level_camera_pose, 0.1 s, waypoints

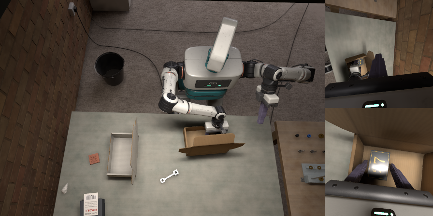R 325 1494 401, 3 93 -37, -100 0 -8, 80. L 489 1148 413, 1 82 -57, 11 -57 -82, 0. Base. Camera 1518, 1 92 39, 100 -1 0
R581873350503593463400500492080 L622787353501582443511443418000 B500500500

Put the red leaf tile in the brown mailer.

R577855350503593463400500492080 L622787353499582442511443419000 B501500500
